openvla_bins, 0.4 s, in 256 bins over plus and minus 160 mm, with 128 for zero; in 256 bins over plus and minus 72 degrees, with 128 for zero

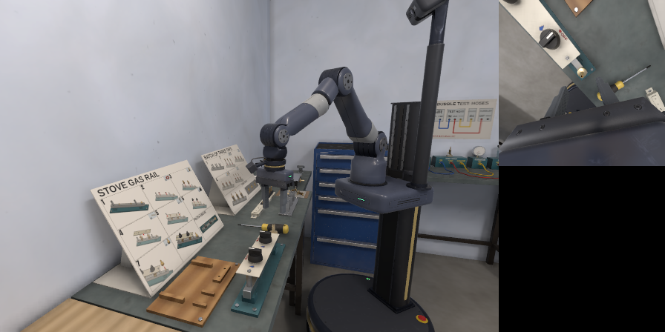R 78 128 793, 1 98 20, -76 -12 64, 55. Base. Camera 438, -2 -98 -20

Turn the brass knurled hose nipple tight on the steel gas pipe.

127 92 120 128 128 128 184 128 128 128
